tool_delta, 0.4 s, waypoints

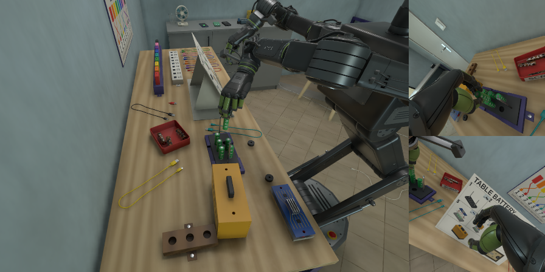R 139 340 865, 1 100 -2, -99 0 -17, 36, tips 15 21 124, 23 72 125, 7 72 125, -10 40 66, -21 39 59. L 78 399 558, -7 99 -15, 56 17 81, 9, tips 14 -35 123, 24 -60 125, 6 -59 125, -10 -43 56, -22 -42 51. Base. Camera 566, 0 67 74, 100 0 0

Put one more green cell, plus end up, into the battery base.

R501500500500500500501t500500500m500500500r500500500l500500500 L504523546500500500491t502482493i498509497m500510495r500500500l500500500 B500500500
